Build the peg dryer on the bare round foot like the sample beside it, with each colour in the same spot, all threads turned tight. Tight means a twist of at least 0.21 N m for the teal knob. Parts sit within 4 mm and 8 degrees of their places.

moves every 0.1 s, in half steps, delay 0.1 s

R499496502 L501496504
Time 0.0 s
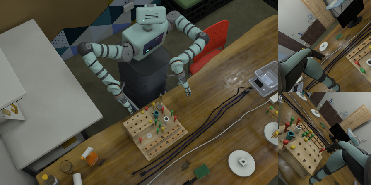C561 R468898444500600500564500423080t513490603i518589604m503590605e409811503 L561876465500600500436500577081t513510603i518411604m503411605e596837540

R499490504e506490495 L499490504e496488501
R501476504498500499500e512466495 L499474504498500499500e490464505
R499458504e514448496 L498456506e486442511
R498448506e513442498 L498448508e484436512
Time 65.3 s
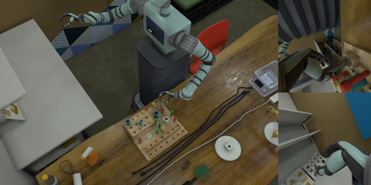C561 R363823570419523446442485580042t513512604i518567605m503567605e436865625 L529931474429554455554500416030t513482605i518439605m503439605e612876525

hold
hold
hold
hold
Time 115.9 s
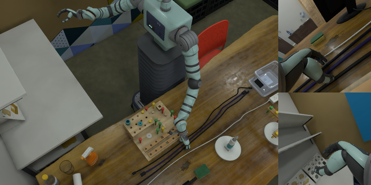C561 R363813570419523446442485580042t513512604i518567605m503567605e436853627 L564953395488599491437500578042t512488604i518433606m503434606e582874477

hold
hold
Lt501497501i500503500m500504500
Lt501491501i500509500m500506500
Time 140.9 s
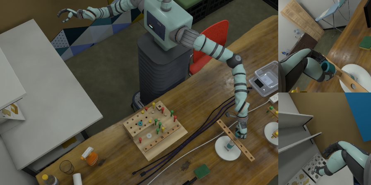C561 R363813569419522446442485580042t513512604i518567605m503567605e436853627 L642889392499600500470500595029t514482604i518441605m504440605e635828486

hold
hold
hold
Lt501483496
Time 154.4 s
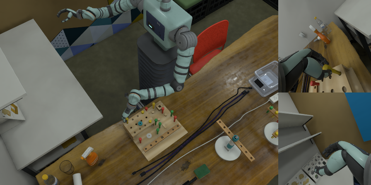C561 R363813569419523446442485580042t513512604i518567605m503567605e436853627 L466919434500600496557503582014t512474604i518448605m503447605e553873473

L502558501
L502552501
L502536501t501492498i500504499
L504520501t501493499i500503500
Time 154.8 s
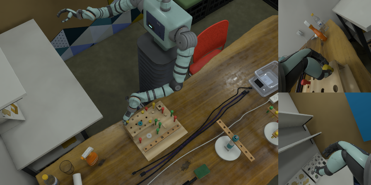C561 R362813569419523446442485580042t513512604i518567605m503567605e436853627 L466932434500600496557503582014t513474604i518448605m503447605e550873474

Lt501494499
Li499503499
Lt500493498i499504499
Li499505498m501504498
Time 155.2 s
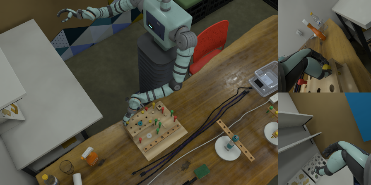C561 R363813570419523446442485580042t513512604i518567605m503567605e436853627 L467933434500600496557503582014t513473604i518447605m503446605e550873474

Lt500496499i500503499m500502499
Lt500501500i501500500m499500500
Li500499500m500499500
Lt500502500i500498500m500498500
Lt500502500i500497500m500497500
Lt500503500i500497500m500497500
Lt500510500i500492500m500492500
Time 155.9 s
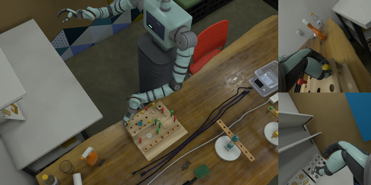C561 R362813569419523446442485580042t513512604i518567605m503567605e436853627 L467934434500600496557503582018t513475604i518445605m503444605e550873474

Lt499516500i500489500m500490500
Lt499517500
Lt499515499
hold
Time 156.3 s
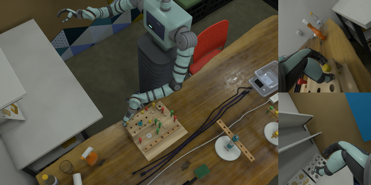C561 R362813569419523446442485580042t513512604i518567605m503567605e436853627 L467934434500600496557503582042t513489604i518434605m503434605e550873474

Lt500506500
L502484501t500498501e504496493
L506462500t500494501e514498489
L529456494501488502500t500493500e529506500
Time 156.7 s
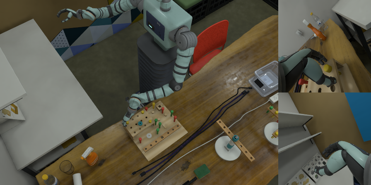C561 R362813569419523446442485580042t513512604i518567605m503567605e436853627 L467931434500600496557503582049t512495604i518433605m503434605e551873474

L565470484504466507500t500495500e549516518
L593482475505452512500
L606490473504446514500
L608494471504444514500
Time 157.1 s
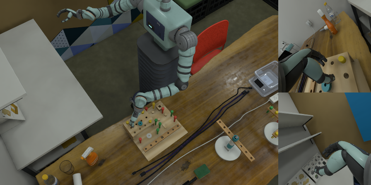C561 R363813569419523446442485580042t513512604i518567605m503567605e436853627 L484926429492600499528503596043t513489604i518433605m503434605e564877479

L606494471505446512500
L606494471502446513500e547510539
L608496473498444514500e545508540
L608496473496444513500
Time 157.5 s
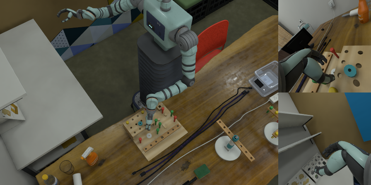C561 R363813569419523446442485580042t513512604i518567605m503567605e436853627 L504925423484599497493502600042t513489604i518433605m503434605e573879486

L608494473496444513500
L603500476496446513500
L594512477497448512500
L570538483498462508500e508502515
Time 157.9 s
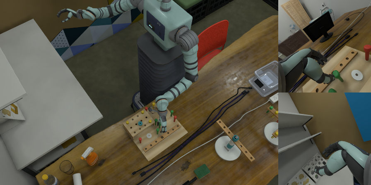C561 R363813569419523446442485580042t513512604i518567605m503567605e436853627 L528925417476596486449500586042t513488604i518433605m503434605e580881496

L538574490499482504500e507498496
L516584494e498498487
L503566497e489498486
L498540499e490500491
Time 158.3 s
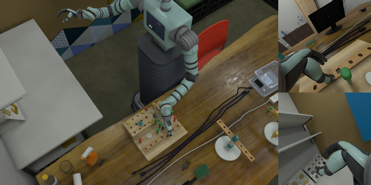C561 R363813569419523446442485580042t513512604i518567605m503567605e436854627 L533940415476596483443500582042t513488604i518433605m503434605e580880495

hold
L501500502
hold
L502498501
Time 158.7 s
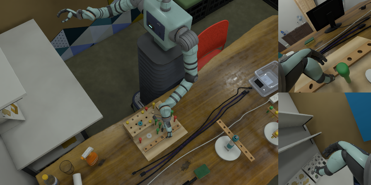C561 R362813569419523446442485580042t513512604i518567605m503567605e436854626 L533943415476596483443500582042t513488604i518433605m503434605e579880494

hold
L499506498
L495524494
L492536491
L492536493
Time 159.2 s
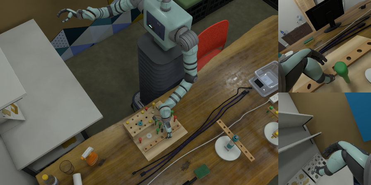C561 R363813569419523446442485580042t513512604i518567605m503567605e436854627 L532946414476596483443500582042t513488604i518433605m503434605e578880493

L495524496
hold
Lm501499501
hold
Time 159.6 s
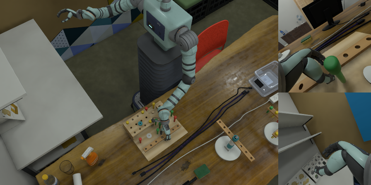C561 R362813569419523446442485580042t513512604i518567605m503567605e436853627 L531952413476596483443500582042t513488604i518433605m503434604e574880490

hold
Lt500495500i500505500m500505500
Lt500489500i500511500m500510500
Lt500496500i499502500m500501500
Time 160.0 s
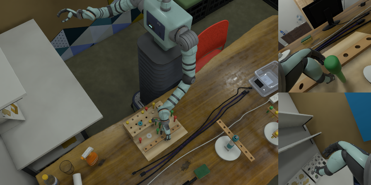C561 R363813570419523446442485580042t513512604i518567605m503567605e436854627 L531952413476596483443500582039t513487604i518436605m503434605e574880490

Lt501490498i499505499m500504499
Lt502484496i499508498m500506499
Lt502480495i500512497m500508499
Lt501483496i500512497
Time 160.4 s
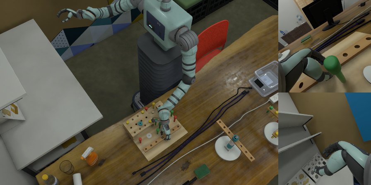C561 R363813569419523446442485580042t513512604i518567605m503567605e436854627 L531952413476596483443500582028t513479604i517439605m503438604e574880490

Lt501483495i500515496m500508498
Lt502482495i499516496m500509498
hold
hold
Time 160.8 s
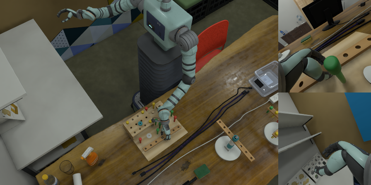C561 R363813569419523446442485580042t513512604i518567605m503567605e436854627 L531952413476596483443500582027t512479604i518440605m503439604e574880490

L501470502
L502438501e521500512
L513410498t502482495i500513497m500506499e531498515
L528394498t502480494i500514497e539496518
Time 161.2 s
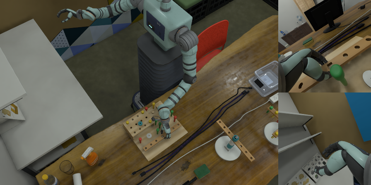C561 R362813569419523446442485580042t513512604i518567605m503567605e436854627 L531943413476596483443500582027t513480604i517441605m503440605e576880492

L554400493e549492516
L579414488i500514496e559486511
L598426485e573478507
L611436482
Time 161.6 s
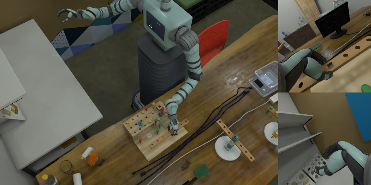C561 R363813569419523446442485580042t513512604i518567605m503567605e436853627 L544923411476596483443500582027t513480604i518441605m503440605e587879495

L618440480500502500500
L618440482
L616438482e580448503
L616438482e579442500
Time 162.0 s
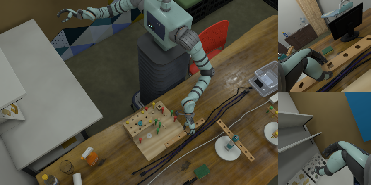C561 R363813569419523446442485580042t513512604i518567605m503567605e436853627 L570910406475595484444499583027t513480604i518441605m503440605e605871496

L616438482
L616440482500502500500
L616440482
L616438482
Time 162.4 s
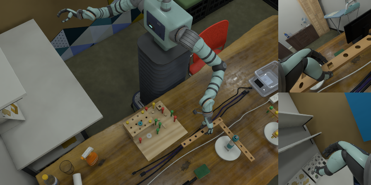C561 R363813569419523446442485580042t513512604i518567605m503567605e436854627 L595897402475595484445499583027t513480604i518441605m503440605e621858497

L616438482
L615438484499500498500
L615440484
L613442483498502499500
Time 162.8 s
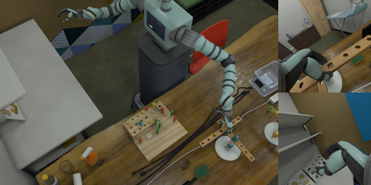C561 R363813569419522446442485580042t513512604i518567605m503567605e436853627 L621884397475596484445499583027t513480604i518441605m503440605e632843497

L603458484
L587482486
L561520491
L537554496
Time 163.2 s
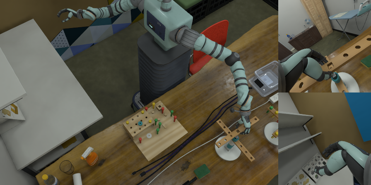C561 R363813569419522446442485580042t513512604i518567605m503567605e436853627 L643880393474595484446500584027t513480604i518441605m503440605e635835494

L517564499
L504554501
L498528501
Lt501483495i499512497m501506498
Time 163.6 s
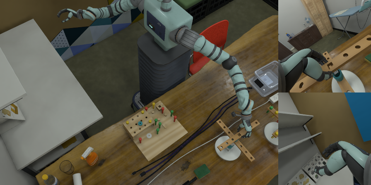C561 R363813569419523446442485580042t513512604i518567605m503567605e436853627 L646891393475595484446500584027t513480604i518441605m503440605e632840492

Lt501486496i499510497m501505498
Li499509498
Lm500504499
hold
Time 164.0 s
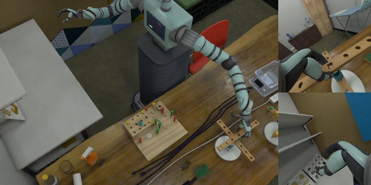C561 R363813569419522446442485580042t513512604i518567605m503567605e436853627 L645891393475595484446500584027t513480604i517441605m504440605e632841492

L498496501
hold
hold
L497508503
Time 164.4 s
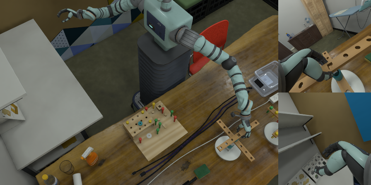C561 R363813569419522446442485580042t513512604i518567605m503567605e436853627 L645891393475595484446500584027t513480604i517440605m504440605e632841492

L497520503
L499522502499498502500
L498520501
L498518501
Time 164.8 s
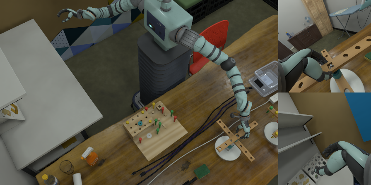C561 R363813569419522446442485580042t513512604i518567605m503567605e436853627 L645896393474595483445500583027t513480604i517440605m504440605e631843492

L499514502498500499500t501484496i500511497m500505498
Lt502482495i500513497m500506498
Lt502480494i500514496m500507498
hold
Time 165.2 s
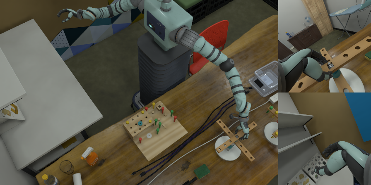C561 R363813569419522446442485580042t513512604i518567605m503567605e436853627 L645899393474595483445500583027t513480604i518441605m504440605e629845492

hold
L498500501500496500500
L498504501500494500500
L498502501
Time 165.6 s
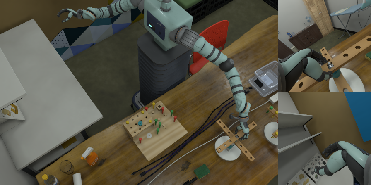C561 R363813569419522446442485580042t513512604i518567605m503567605e436853627 L645900393475595482443500582027t513480604i518441605m503440605e629845492

L499498502
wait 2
Lt501490498i500507499m500503499
Lt500499500i500501500m500501500
Lt500501500i500499500m500499500
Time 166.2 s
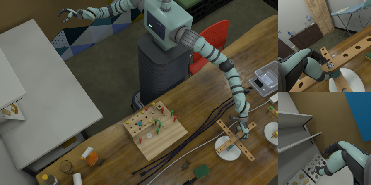C561 R363813569419522446442485580042t513512604i518567605m503567605e436853627 L645900393475595482443500582027t513480604i518441605m503440605e629845492

Lt500502500i500499500m500498500
Lt500502500i500498500m500497500
Lt500502500i500497500m500497500
Lt500506500i500494500m500495500
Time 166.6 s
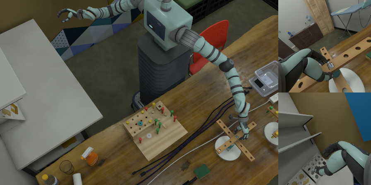C561 R363813569419522446442485580042t513512604i518567605m503567605e436853627 L645900393475595482443500582032t512482604i518439606m503438605e629845492

Lt500505500m500497500
Li500497500m500498500
hold
L501488502
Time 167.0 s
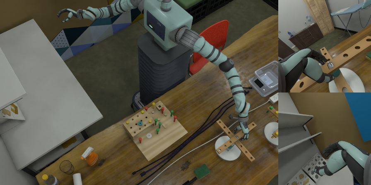C561 R363813569419522446442485580042t513512604i518567605m503567605e436853627 L645900393475595482443500582041t512487604i518433606m503434605e629845492

L507470506
L508460509
L508460509
L505470506
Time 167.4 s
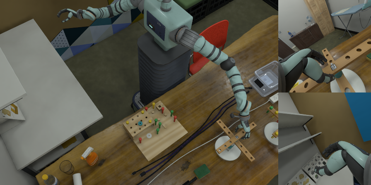C561 R363813569419523446442485580042t513512604i518567605m503567605e436853627 L646895394475595482443500582042t512488604i518433606m503434605e631843493

L503484503
hold
hold
hold
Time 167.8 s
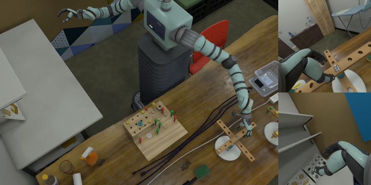C561 R363813569419522446442485580042t513512604i518567605m503567605e436853627 L647892395475595482443500582042t512488604i518433606m503434605e632841494

hold
Li500499500
Lt501506501i499493501m500508497
Lt500514501i497485501m501522484
Lt500519499i495481498m501528468
Lt500517498i496485497m501521464
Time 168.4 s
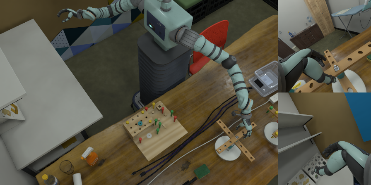C561 R363813569419522446442485580042t513512604i518567605m503567605e436853627 L647892395475595482443500582049t513496606i516422607m504449596e632841494

Lm501509473
hold
hold
Lm500500498
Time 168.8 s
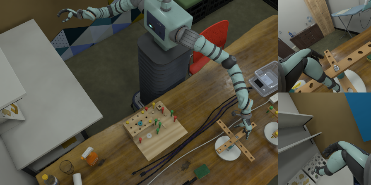C561 R363813569419522446442485580042t513512604i518567605m503567605e436853627 L647892395475595482443500582060t513510603i513412604m505463564e632841494

L496484501t500492500i499506501
L493462502t500489496i500511497
L474458505501504498500t500488493i500512494
L439474509501512496500t500488488i500510489
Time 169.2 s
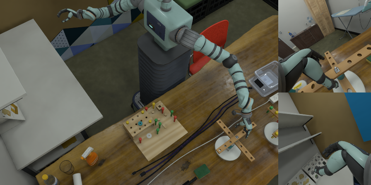C561 R363813569419522446442485580042t513512604i518567605m503567605e436853627 L645887395475595482444501583044t513499601i513423603m505463562e634839495

L411496514502520494500t500494493i500507488
L389518516504524495500t500495494i500503494
L378534517504526495500t500498498i500500501
L375538516504526495500t500494498i500504501m500500499
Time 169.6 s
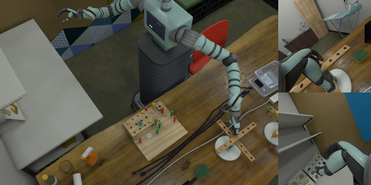C561 R363813570419522446442485580042t513512604i518567605m503567605e436853627 L626889398477597487456501590033t513492593i513429593m505463562e634840498

L377536516504526493500t500499499i500501499m500501500
L377536516504528493500t500497500i501505498m500500499
L377536516504528495500t500494500i501506498m500500497
L377536516504526495500t500502499i500499498m500500501
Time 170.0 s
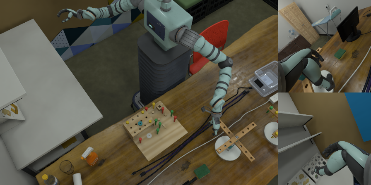C561 R363813569419523446442485580042t513512604i518567605m503567605e436853627 L599898402481598494475501597029t513489592i513432593m505464562e629848497

L378536517502526494500t500501500i500499500m500500501
L378536519502526494500t500504499i499495499
L378536519502526494500
L378536517500526494500
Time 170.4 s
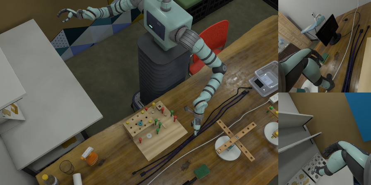C561 R363813569419523446442485580042t513512604i518567605m503567605e436853627 L572906406485599499494501600030t513490591i513431592m505463562e621856492

L378534517500526494500
L378534517500526494500
L378536517498526493500
L380536519498526493500
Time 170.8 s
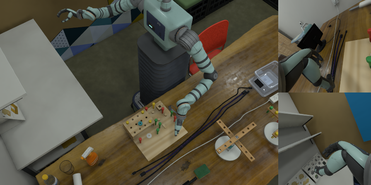C561 R363813569419523446442485580042t513512604i518567605m503567605e436853627 L545915410491600500514501599031t513490591i513430591m505463562e608865485

L380536519500526494500
L380536519500526494500
L385536516498524493500
L393538517500522494500
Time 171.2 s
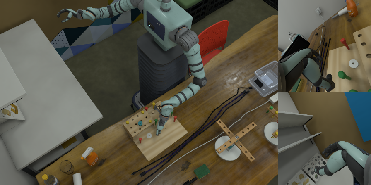C561 R363813569419523446442485580042t513512604i518567605m503567605e436853627 L519924414497600500533501594031t513490591i513430591m505463562e590872480

L423542513499518496500
L465546506
L495536503
L504516501
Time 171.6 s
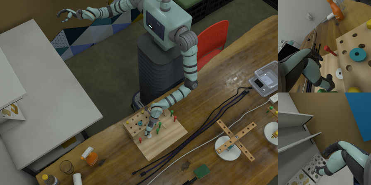C561 R362813569419523446442485580042t513512604i518567605m503567605e436853627 L505934416501600500542500591031t513490591i513430591m505463562e576875477

hold
hold
hold
hold
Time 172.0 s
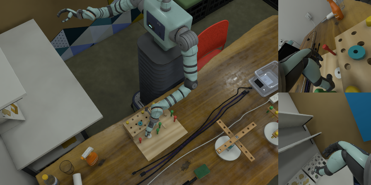C561 R363813569419523446442485580042t513512604i518567605m503567605e436853627 L505935416500600500542500591031t513490591i513430591m505463562e576875477

hold
L504498501
L504498499
hold
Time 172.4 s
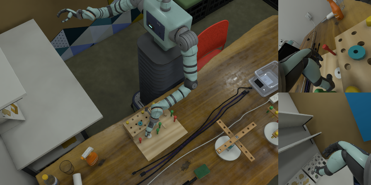C561 R363813569419523446442485580042t513512604i518567605m503567605e436853627 L505935416500600500542500591031t513490591i513430591m505463562e576875477

hold
hold
L500522500
L500550500
L500566500
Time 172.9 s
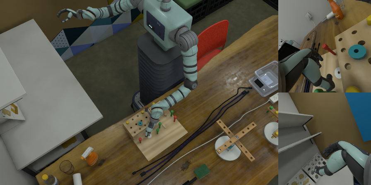C561 R363813569419523446442485580042t513512604i518567605m503567605e436853627 L505937416500600500542500591031t513490591i513430591m505463562e575875477

L502572501
L502564501
L501548502
L501524502
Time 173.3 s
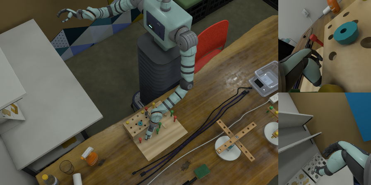C561 R363813569419523446442485580042t513512604i518567605m503567605e436853627 L505953415500600500542500591031t513490591i513430591m505463562e568875477

hold
hold
Li500501500
Lt501498500i501503500
